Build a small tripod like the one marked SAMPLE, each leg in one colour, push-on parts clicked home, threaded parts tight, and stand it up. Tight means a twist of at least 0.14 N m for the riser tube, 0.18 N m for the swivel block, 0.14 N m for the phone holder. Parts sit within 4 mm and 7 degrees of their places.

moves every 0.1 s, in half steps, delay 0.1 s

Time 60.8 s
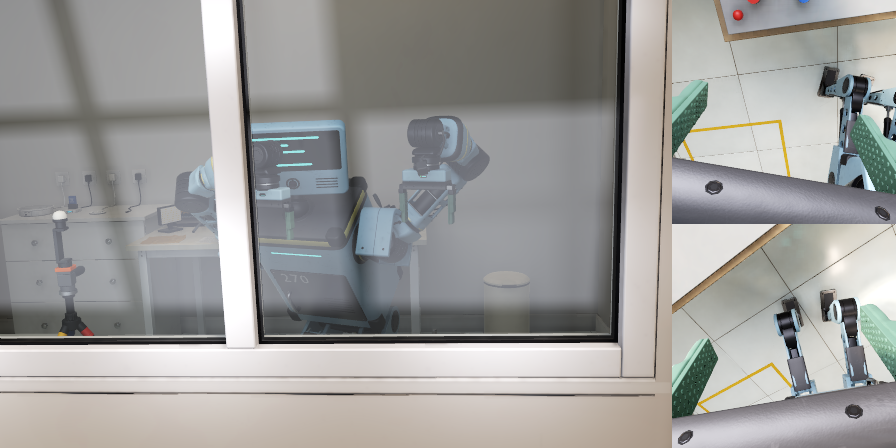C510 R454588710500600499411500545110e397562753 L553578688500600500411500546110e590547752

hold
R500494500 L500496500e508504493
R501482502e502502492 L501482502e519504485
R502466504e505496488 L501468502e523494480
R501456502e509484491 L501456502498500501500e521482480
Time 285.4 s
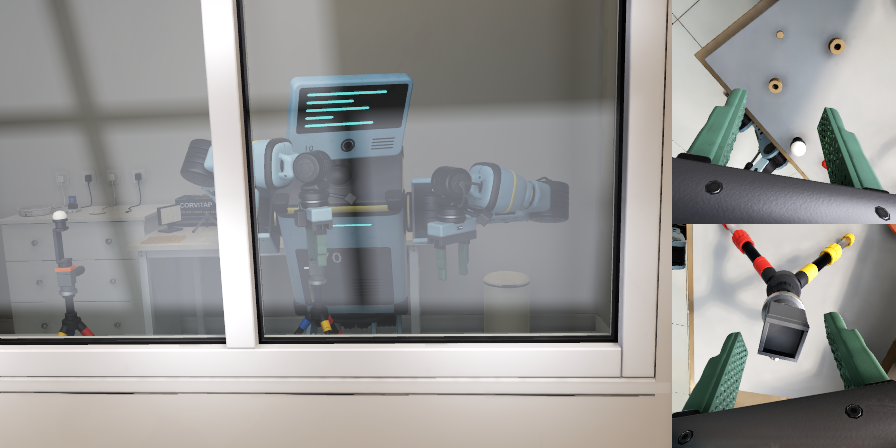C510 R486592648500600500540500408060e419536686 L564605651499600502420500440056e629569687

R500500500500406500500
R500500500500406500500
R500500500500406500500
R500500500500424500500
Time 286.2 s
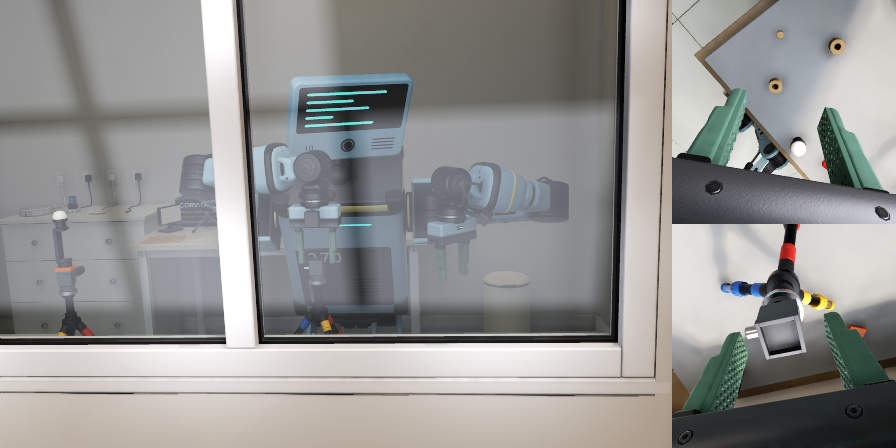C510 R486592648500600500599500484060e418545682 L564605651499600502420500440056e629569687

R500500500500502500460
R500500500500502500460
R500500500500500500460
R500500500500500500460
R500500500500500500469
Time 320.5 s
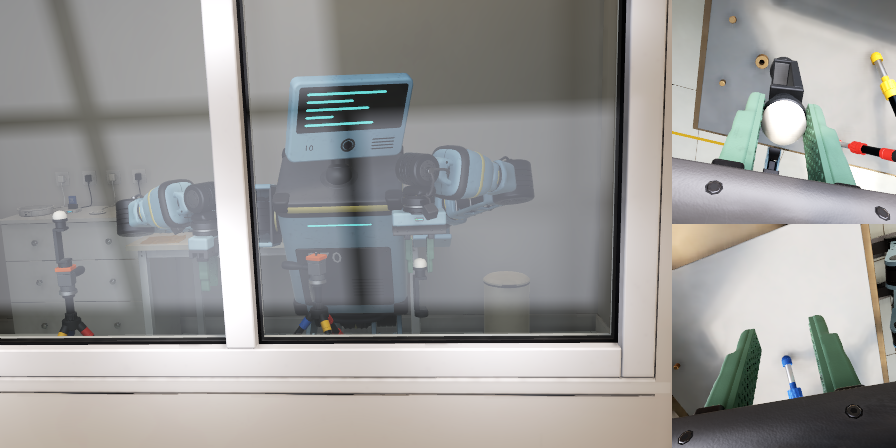C510 R420609667499600500521500598038e365573716 L541593625499600502400499501030e601553670

L434424538500462500500e450446505
L436424537500462500500
L435424536500462500500
L436422537500462500500
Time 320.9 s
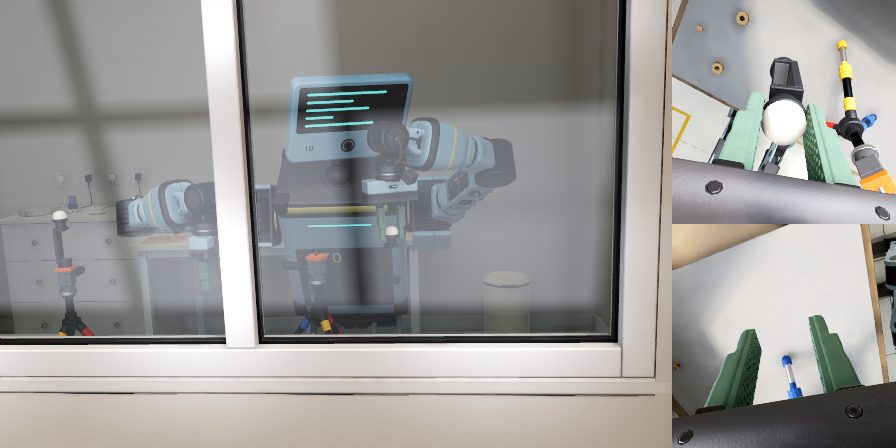C510 R420609667499600500521500598038e365573716 L527576633499600502404499473030e590541671

L434424538500462500500
L433432539500462500500
L428448539500462500500e435454522
L423472542498462501500
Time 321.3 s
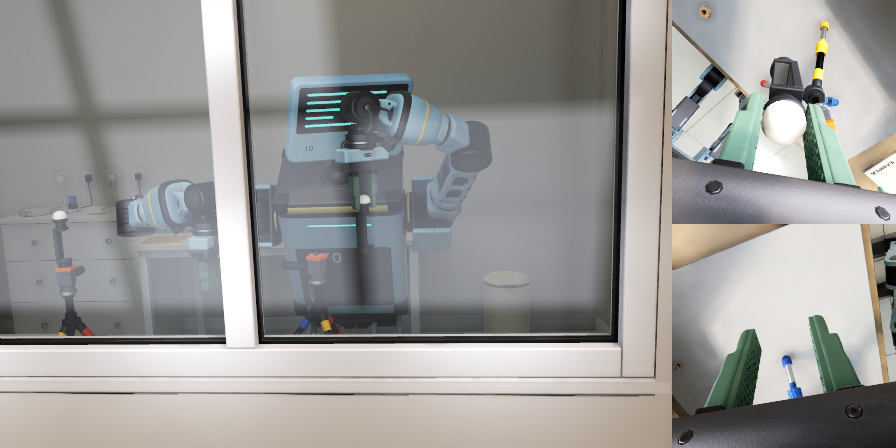C510 R420609667499600500521500598038e365573716 L513560642499600503415500447030e577531673

L417492548498462501500
L413510550500462500500
L414518547500464500500
L446514530500478500500
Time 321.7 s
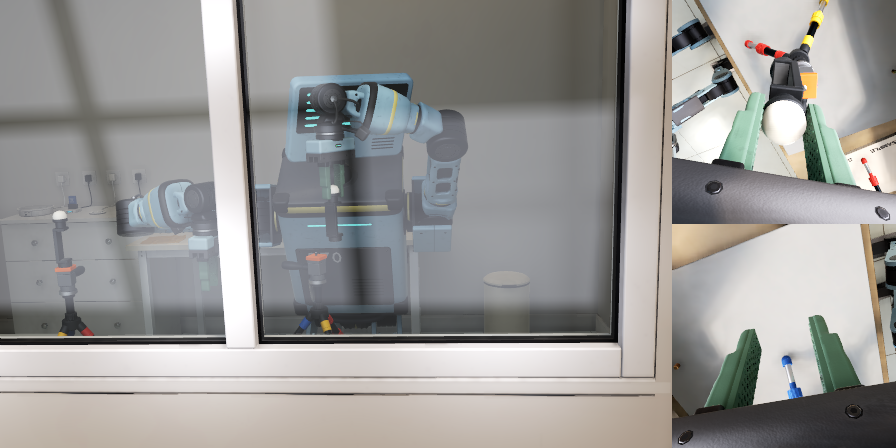C510 R420609667499600500521500598038e365573716 L495556652499600502433501425030e563525677

hold
L502500499
hold
L500500500
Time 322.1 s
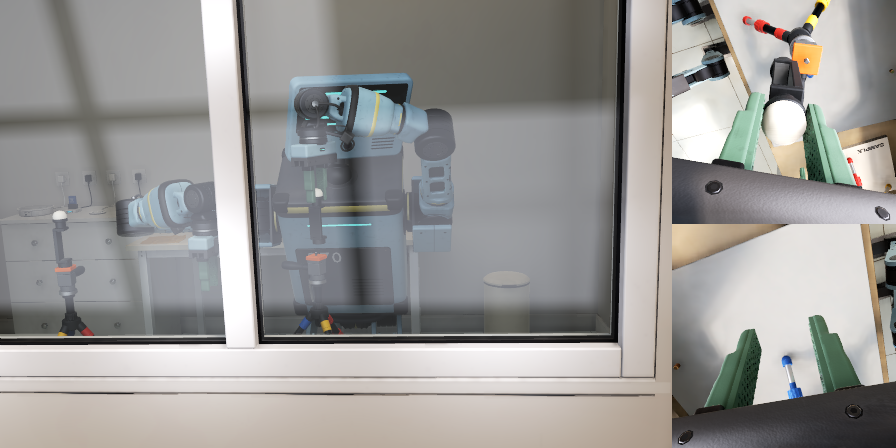C510 R420609667499600500521500598038e365573716 L488558655499600502441501419030e558525678

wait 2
L500500500
hold
L498500501
hold
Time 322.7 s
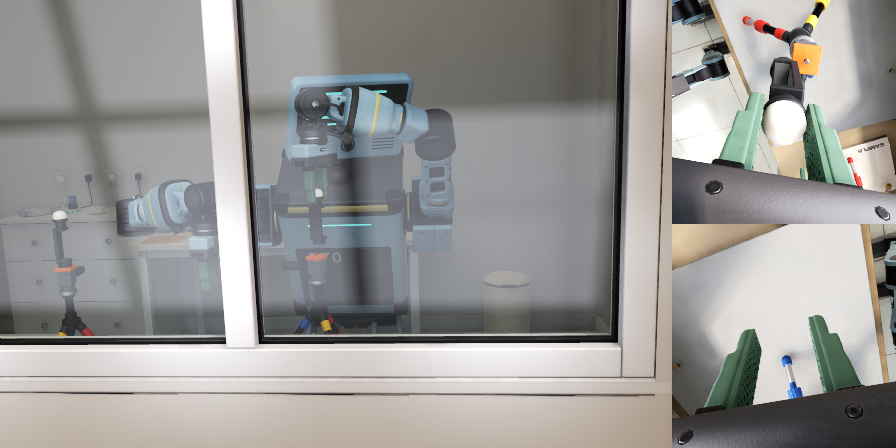C510 R420609667499600500521500598038e365573716 L488558656499600502441501419030e558525678

hold
hold
L495502478497498499500
L490506457
L491516464
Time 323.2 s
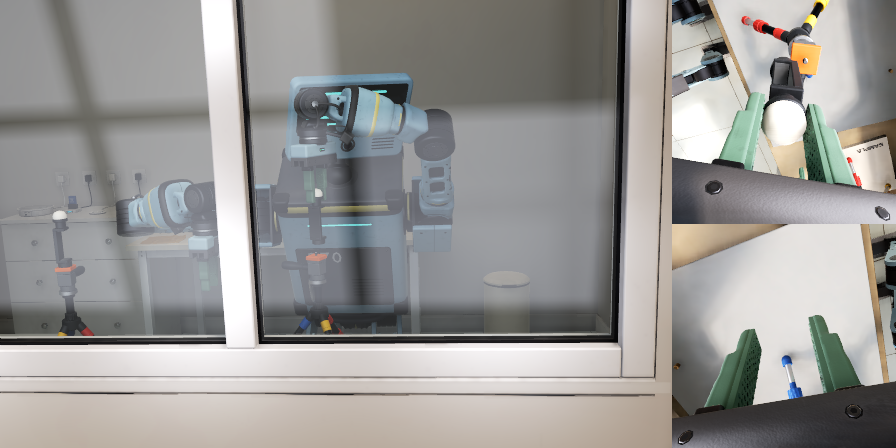C510 R420609667499600500521500598038e365573716 L488558654499600502441501419030e557525678

L497520481
L499518494
L499516498
L500510500
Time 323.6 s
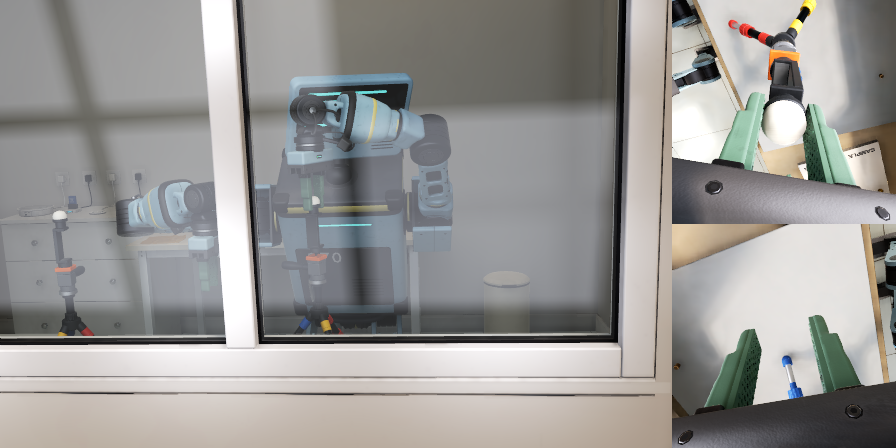C510 R420609667499600500521500598038e365573716 L486562649499600501442501419030e555528676

hold
hold
L500502500
L500502500500500500508
L498502501
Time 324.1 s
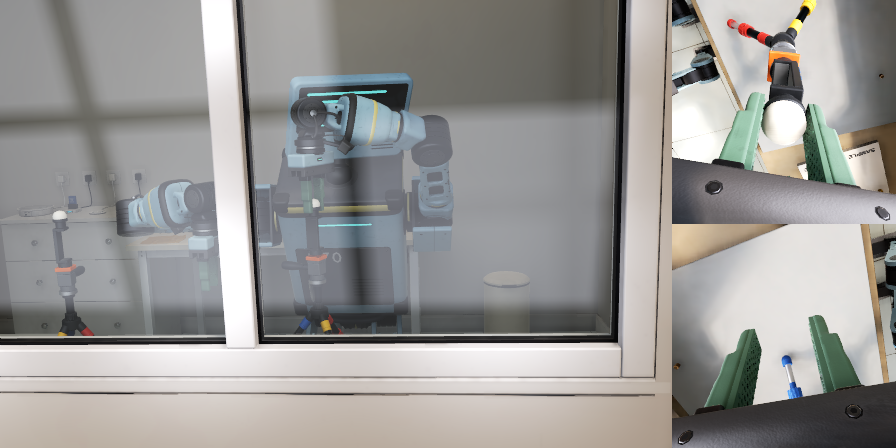C510 R420609667499600500521500598038e365573716 L486563649499600501442500419030e556528675

L498502501502502499500
L498502501502516499500
L498504501502534499500
L498504501502566499500
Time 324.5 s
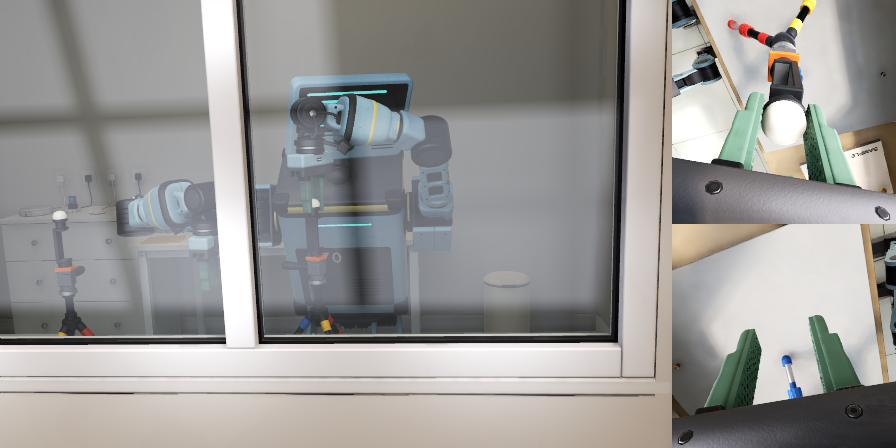C510 R420609667499600500521500598038e365573716 L486563649499600502438500421031e555529675

L498504501502594499500e499518487
L498504501502606499500
L498504501502608499500
L498504501502610499500e497524486
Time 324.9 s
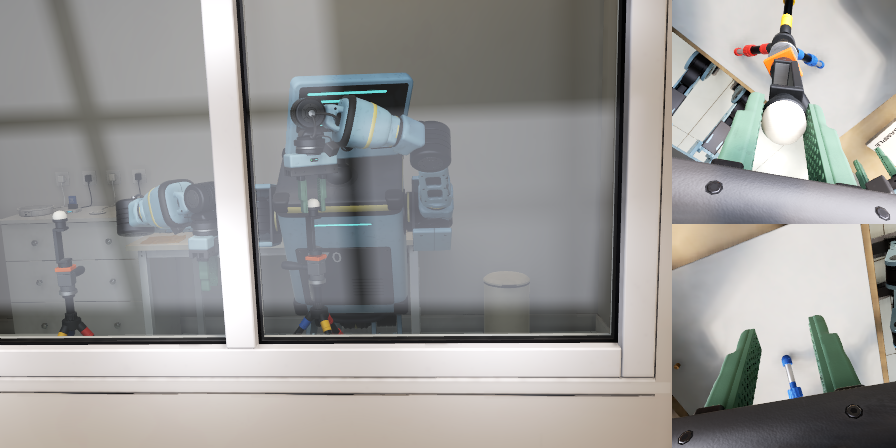C510 R420609667499600500521500598038e365572716 L486563649499600502405499470031e555532673

L500502500502610499500
L500502500502610499500e496520489
L498502501500610500500
L498502501500608500500e497516490
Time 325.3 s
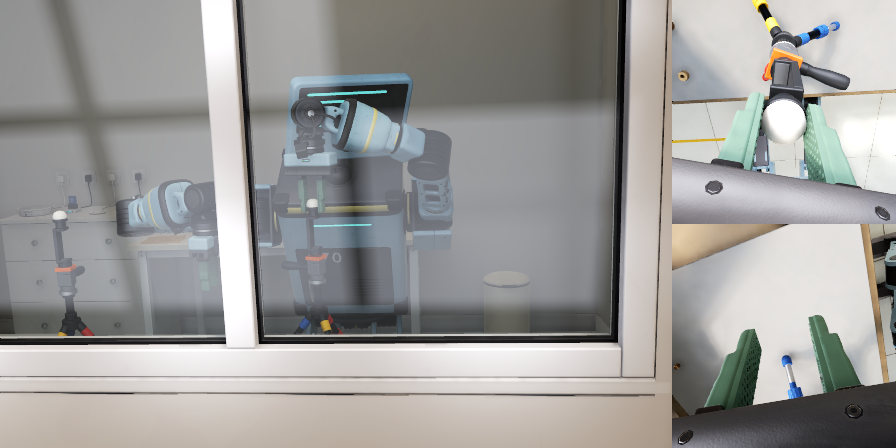C510 R420609667499600500521500598038e365573716 L486563649499600502412498548031e554537670

L498502501502608499500
L500502500502608499500
L500502500500608500500e502502499
L500502500500608500500e504496503
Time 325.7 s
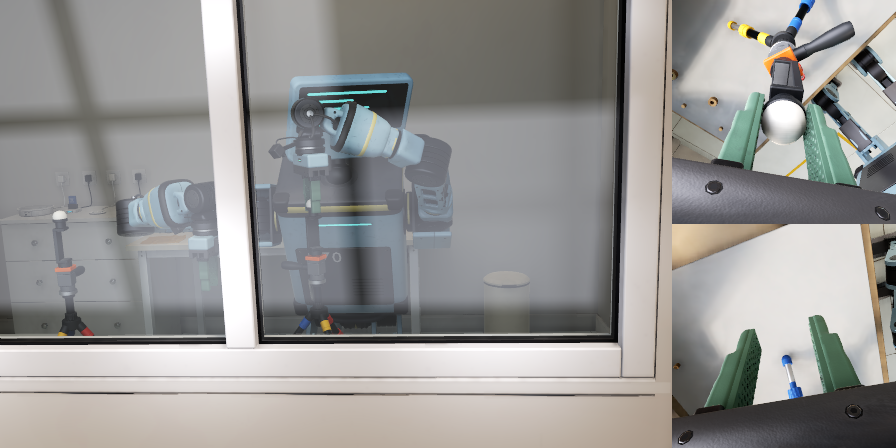C510 R420609667499600500521500598038e365572716 L486563649499600502474498596031e553541668

L500502500500608500500
L500502500500608500500e500500500
L500502500500608500500e504494503
L500502500500608500500e500498500
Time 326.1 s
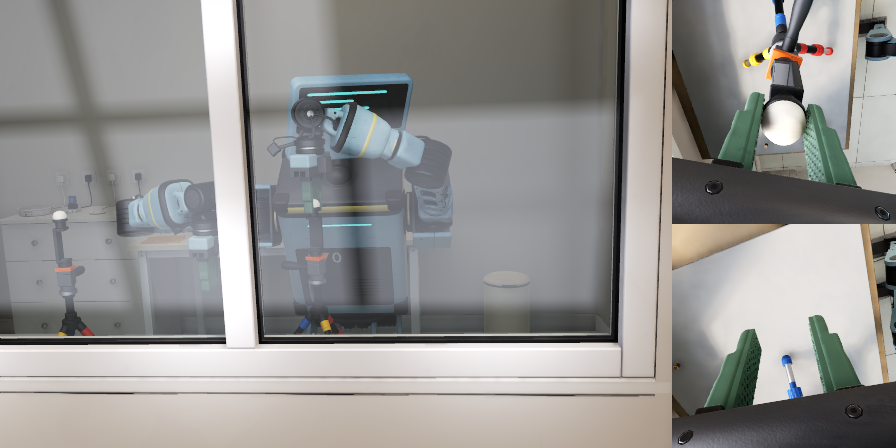C510 R420609667499600500521500598038e365573716 L486563649499600502551499586031e553540668

L499502498500608500500e500498500
L499502498500608500500
L498502501500608500500e500500500
L498502501500608500500e501496502
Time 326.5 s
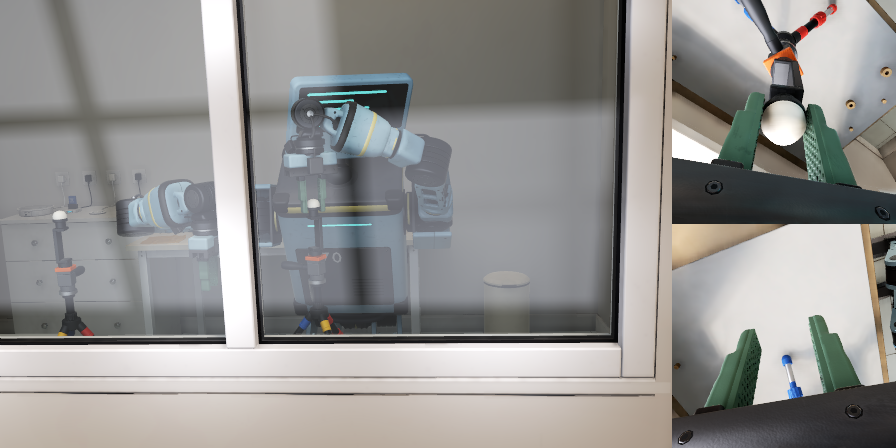C510 R420609667499600500521500598038e365573716 L486563649499600502597500524031e553540668

L500502500501608502500
L499502498501608502500e501502497
L499502498500602500500e502494504
L498502501500564500500
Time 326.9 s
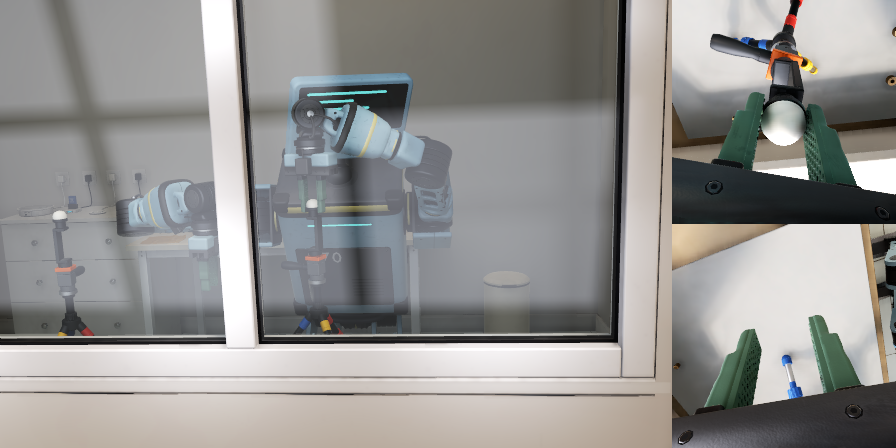C510 R420609667499600500521500598038e365573716 L486563649499600502585502447031e553540668

L498500501500524500500
hold
hold
L500502500500500500513
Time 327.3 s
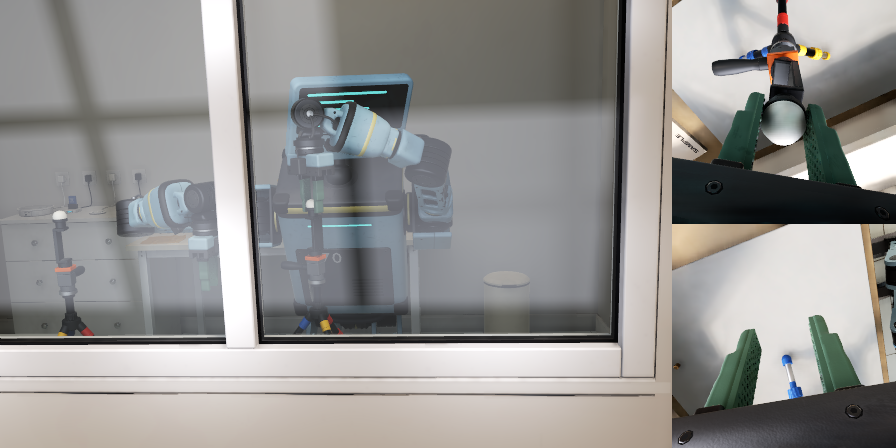C510 R420609667499600500521500598038e365573716 L486563649499600502566502425031e553540668

hold
hold
hold
L500500500501492502500
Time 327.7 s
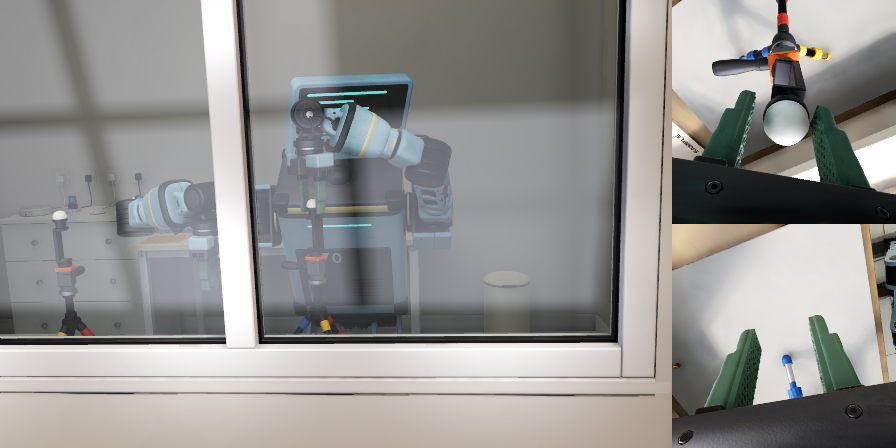C510 R420609667499600500521500598038e365573716 L486564649499600502566502425044e553540668

L500500500500454500500
L500500500500416500500e505482509
L500498500500396500500
L502498499500392500500e506480511
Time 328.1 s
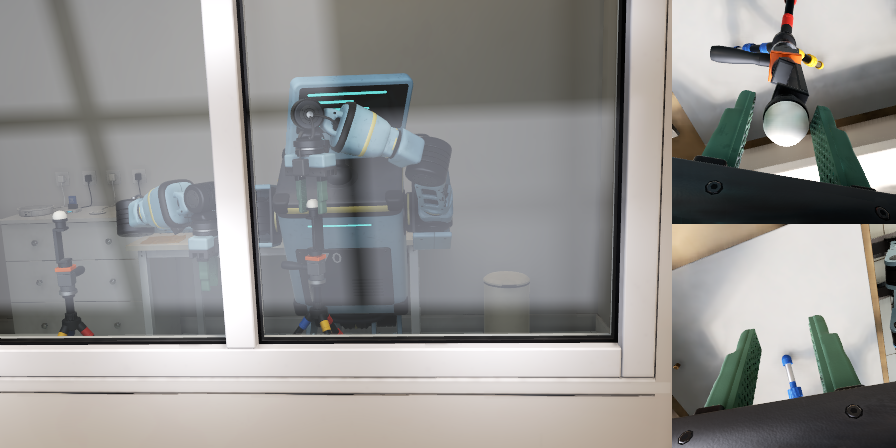C510 R420609667499600500521500598038e365573716 L486564649499600502586502450044e553539669

L502502499500390500500
L500500500498390501500e505478513
L500500500500392500500
L500500500500392500500e501478515
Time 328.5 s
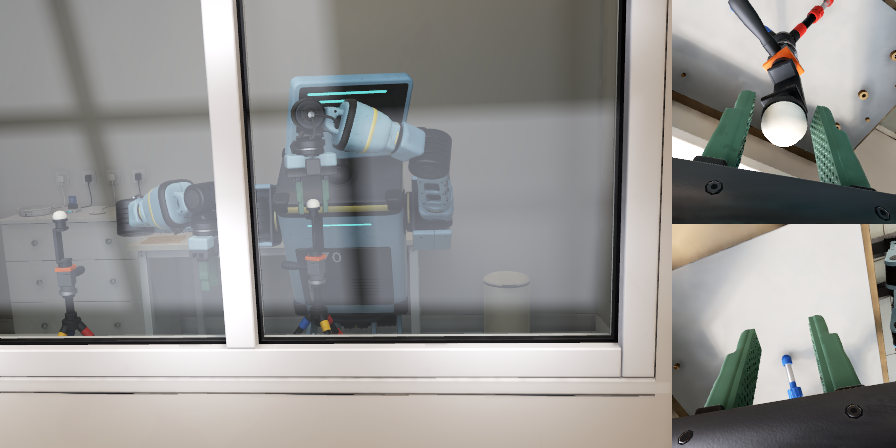C510 R420609667499600500521500598038e365573716 L486564649499600502596501528044e555535671

L500502500500392500500
L500500500499392498500
L502500499499392498500e500478516
L500500500500390500500
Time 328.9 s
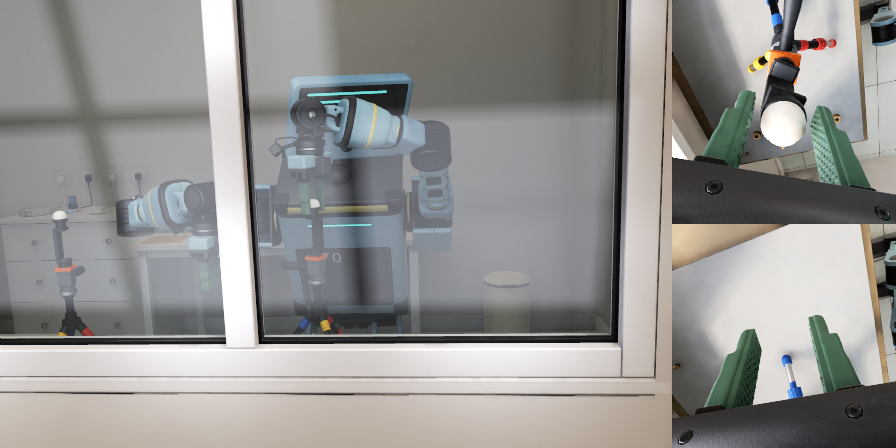C510 R420609667499600500521500598038e365573716 L486564649499600502547499588044e555531674

L500498500498390501500e502476520
L502500499498392501500
L502500499500394500500e498478522
L502500499500396500500
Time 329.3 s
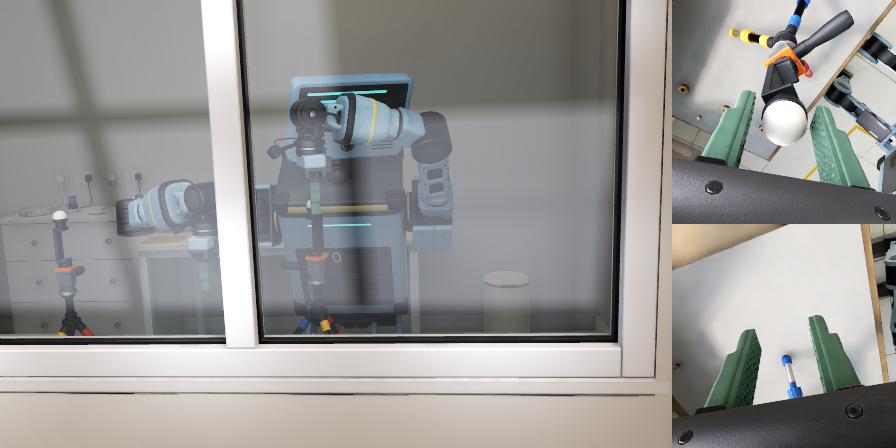C510 R420609667499600500521500598038e365573716 L486564649499600502469498595044e555526677

L500500500500396500500e498492508
L498500501500396500500e501502497
L500500500500396500500
L500500500497396499500e501502497
